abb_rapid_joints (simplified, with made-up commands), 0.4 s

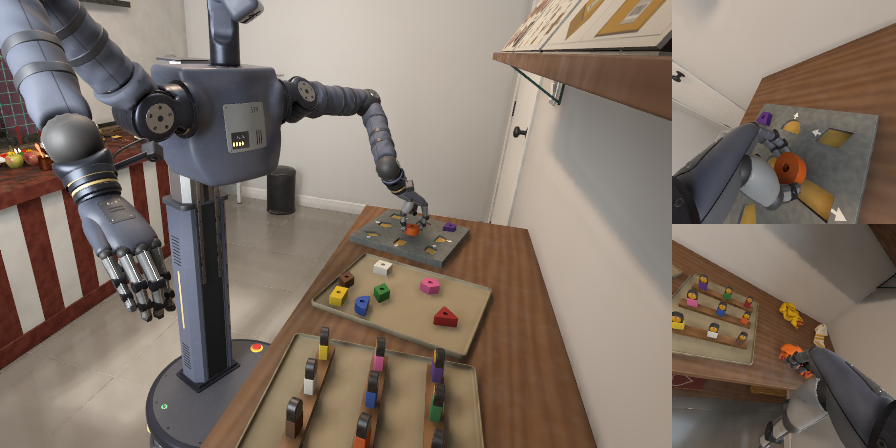R joints -5 140 -34 122 -26 3 156, 421 -451 263, 0 0 -100, 100 0 0, 96, tips 15 -12 123, 21 106 124, 4 106 125, -13 107 122, -28 104 102. L joints 33 87 -70 124 28 -76 118, 371 466 70, 0 0 -100, -49 -87 0, 40, tips 15 -17 124, 24 -72 125, 7 -72 125, -10 -42 56, -22 -42 51. Torso joints 703. Base. Camera 949 -702 597, -56 73 -39, 78 62 5
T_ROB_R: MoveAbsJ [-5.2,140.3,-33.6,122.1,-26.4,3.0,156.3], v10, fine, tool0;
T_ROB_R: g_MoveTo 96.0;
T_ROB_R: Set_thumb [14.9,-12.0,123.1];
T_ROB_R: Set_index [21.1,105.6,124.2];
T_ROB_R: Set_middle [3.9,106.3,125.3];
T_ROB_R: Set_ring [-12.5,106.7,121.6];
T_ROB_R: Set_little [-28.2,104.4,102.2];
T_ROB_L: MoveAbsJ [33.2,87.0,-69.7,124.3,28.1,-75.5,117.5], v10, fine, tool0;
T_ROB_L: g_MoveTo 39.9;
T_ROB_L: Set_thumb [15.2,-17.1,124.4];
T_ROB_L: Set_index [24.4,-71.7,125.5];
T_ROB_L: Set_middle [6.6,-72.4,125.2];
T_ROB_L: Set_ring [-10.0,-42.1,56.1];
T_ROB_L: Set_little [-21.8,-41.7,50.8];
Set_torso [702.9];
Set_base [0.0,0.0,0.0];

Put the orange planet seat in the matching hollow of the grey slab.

T_ROB_R: MoveAbsJ [-5.3,140.3,-33.5,122.1,-26.4,3.0,156.3], v10, fine, tool0;
T_ROB_L: MoveAbsJ [31.2,91.8,-70.3,120.0,33.0,-73.7,125.5], v200, fine, tool0;
T_ROB_L: g_MoveTo 25.3;
T_ROB_L: Set_thumb [19.2,-52.0,113.5];
T_ROB_L: Set_index [21.9,-51.6,120.4];
T_ROB_L: Set_middle [5.9,-56.3,119.8];
T_ROB_L: Set_ring [-10.4,-41.6,56.7];
T_ROB_L: Set_little [-21.3,-41.3,51.6];
